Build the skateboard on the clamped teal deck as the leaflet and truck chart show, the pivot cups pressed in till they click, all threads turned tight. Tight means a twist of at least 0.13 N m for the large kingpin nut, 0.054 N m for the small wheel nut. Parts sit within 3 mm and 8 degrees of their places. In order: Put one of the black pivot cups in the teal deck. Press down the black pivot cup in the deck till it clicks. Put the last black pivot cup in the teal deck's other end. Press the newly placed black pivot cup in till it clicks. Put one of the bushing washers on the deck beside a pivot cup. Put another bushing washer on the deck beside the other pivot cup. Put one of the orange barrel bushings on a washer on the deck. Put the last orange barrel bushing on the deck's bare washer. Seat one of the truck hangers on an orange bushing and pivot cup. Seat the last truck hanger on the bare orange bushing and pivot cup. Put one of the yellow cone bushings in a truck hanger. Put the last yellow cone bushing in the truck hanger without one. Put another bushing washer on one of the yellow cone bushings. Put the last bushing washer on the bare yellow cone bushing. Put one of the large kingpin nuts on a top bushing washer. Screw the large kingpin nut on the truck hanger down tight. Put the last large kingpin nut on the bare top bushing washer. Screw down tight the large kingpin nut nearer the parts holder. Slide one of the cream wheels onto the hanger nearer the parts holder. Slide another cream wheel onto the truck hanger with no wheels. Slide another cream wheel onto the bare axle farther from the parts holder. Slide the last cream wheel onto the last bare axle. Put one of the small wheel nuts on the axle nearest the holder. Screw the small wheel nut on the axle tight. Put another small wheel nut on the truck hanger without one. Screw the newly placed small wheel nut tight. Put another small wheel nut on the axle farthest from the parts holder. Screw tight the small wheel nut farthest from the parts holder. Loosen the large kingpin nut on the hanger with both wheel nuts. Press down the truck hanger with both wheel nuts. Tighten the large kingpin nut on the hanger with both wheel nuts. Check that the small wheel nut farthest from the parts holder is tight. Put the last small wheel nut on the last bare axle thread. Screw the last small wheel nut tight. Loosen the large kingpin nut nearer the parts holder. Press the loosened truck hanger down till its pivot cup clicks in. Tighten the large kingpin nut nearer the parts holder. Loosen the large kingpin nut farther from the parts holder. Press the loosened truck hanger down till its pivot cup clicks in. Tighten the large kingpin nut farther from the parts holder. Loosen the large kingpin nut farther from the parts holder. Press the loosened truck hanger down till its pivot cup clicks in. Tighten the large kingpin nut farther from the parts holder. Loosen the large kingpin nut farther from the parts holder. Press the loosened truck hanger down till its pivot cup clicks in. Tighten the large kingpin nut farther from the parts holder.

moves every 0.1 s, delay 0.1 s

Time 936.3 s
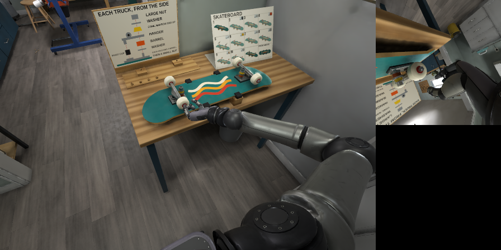C551 R502619374457500590418542461015t512520604i512559605m506537562r491534555e590583296 E475552

R500481499
hold
hold
hold
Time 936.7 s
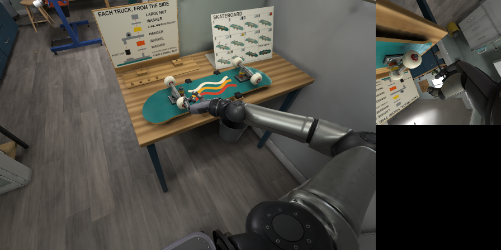C551 R503611374457500590418542461015t512520604i512559605m506537562r491534555e592577295 E475552

hold
B502498500
B508494500
B517487500
R499501503 B526480500
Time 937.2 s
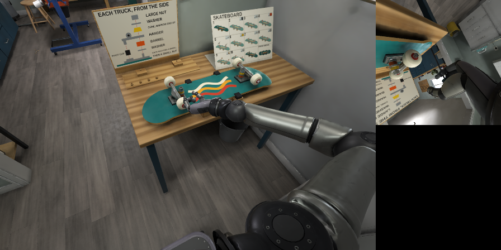C551 R503610374457500590418542461015t512520604i512559605m506537562r491534555e592577296 E475552

B534473500
B541467501
B547463501
B551460500
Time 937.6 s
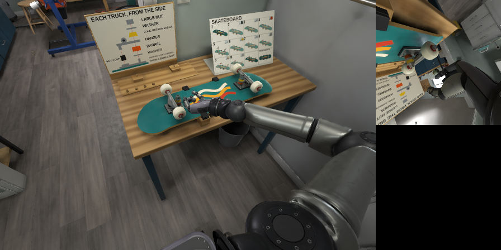C551 R502610374457500590418542461015t512520604i512559605m506537562r491534555e592577296 E475552

B553459500
B554458501
B553459501
B551460500
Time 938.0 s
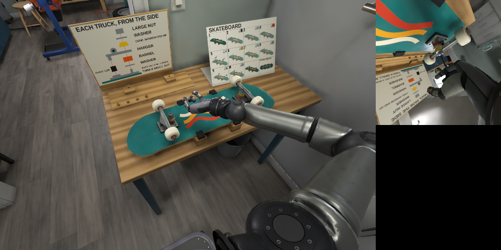C551 R502610374457500590418542461015t512520604i512559605m506537562r491534555e592577295 E475552

B547464500
B541468500
B534474500
B526480500
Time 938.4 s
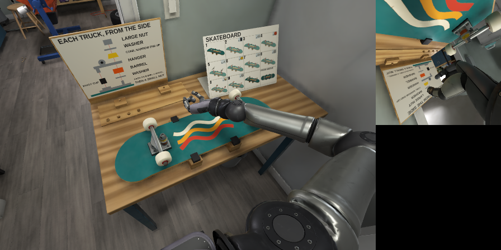C551 R502611373457500590418542461015t512520604i512559605m506537562r491534555e591577294 E475552

B517486500
B508493500
hold
hold
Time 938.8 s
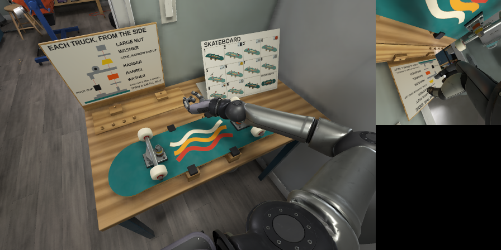C551 R502611373457500590418542461015t512520604i512559605m506537562r491534555e591577294 E475552

hold
hold
hold
hold
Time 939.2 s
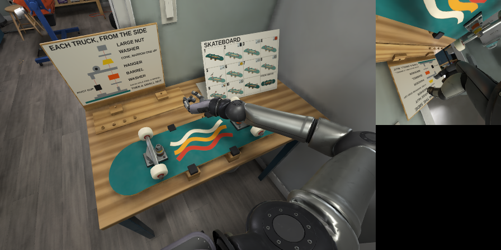C551 R502610374457500590418542461015t512520604i512559605m506537562r491534555e592577295 E475552

hold
hold
R498499499
R496499499502499499500
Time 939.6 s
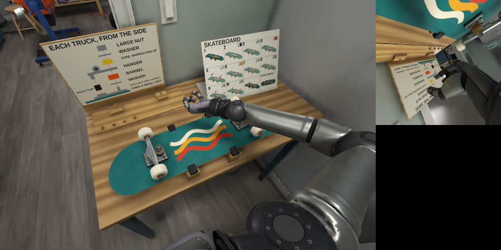C551 R502610374457500590418542461015t512520604i512559605m506537562r491534555e592577295 E475552

R492498497504497498500
R488497496507495497500
R483496494510492496500
R478496492513490494500
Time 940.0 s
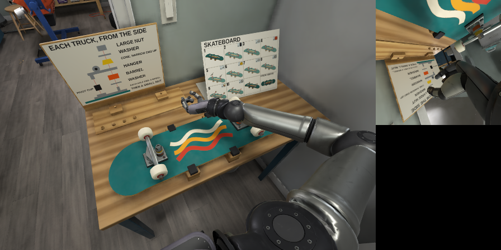C551 R500610373454496589420546461015t512520604i512559605m506537562r491534555e591578296 E475552

R473495489516488493500
R469493486519486492500e491500512
R465492484522484492500e488500514
R461490481526482491500e486499516
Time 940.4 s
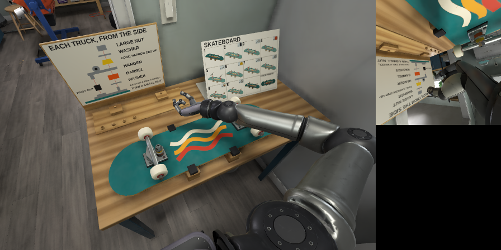C551 R491608369441485579430559460015t512520604i512559605m506537562r491534555e589579299 E475552

R458490477529480491500e485497517
R456488473533478490500e483495518
R455487469536476491500e481493519
R455487465540475491500e479494519
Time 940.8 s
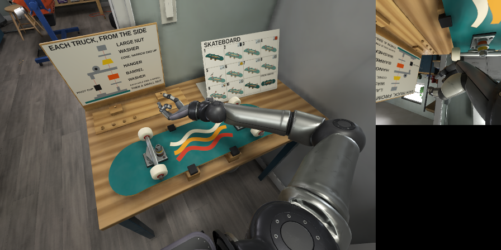C551 R476604361423468555446578469015t512520604i512559605m506537562r491534555e584578304 E475552

R455487462543474492500e479489519
R457488458546473492500e477486519
R460489455549472493500e476483519
R464492453551471494500
